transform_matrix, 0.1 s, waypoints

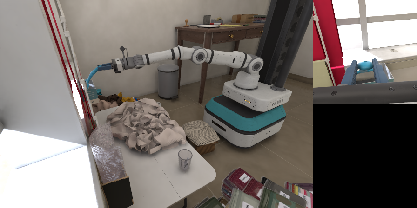R 1007 -271 349, 99 -15 -3, -15 -99 1, 31. Camera 1116 664 611, -38 -78 -50, -89 46 -3
matrix: 0.034 -0.153 0.988 1.007 0.003 -0.988 -0.153 -0.271 0.999 0.008 -0.033 0.349; gripper: 0.031

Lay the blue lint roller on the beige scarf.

matrix: 0.075 -0.155 0.985 0.999 -0.007 -0.988 -0.155 -0.269 0.997 0.005 -0.076 0.400; gripper: 0.000
